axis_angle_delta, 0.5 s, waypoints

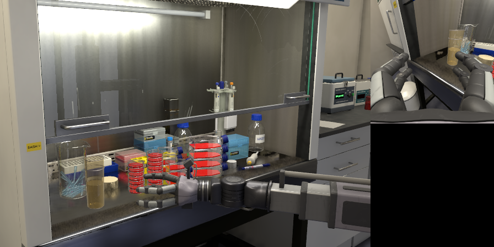R 727 481 902, 70 71 0, 71 -70 0, 92, tips 18 -54 147, 18 54 147, -18 54 147, -18 -54 147. Camera -147 1070 1296, 75 -63 -19, -64 -77 1

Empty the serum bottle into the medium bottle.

position: 0.6 -0.1 -0.8; rotation: 0.94 -0.32 -0.12 0.1; gripper: 9.2; thumb: 0.0 0.1 0.0; index: 0.0 0.0 0.0; middle: 0.0 0.0 0.0; ring: 0.0 0.0 0.0
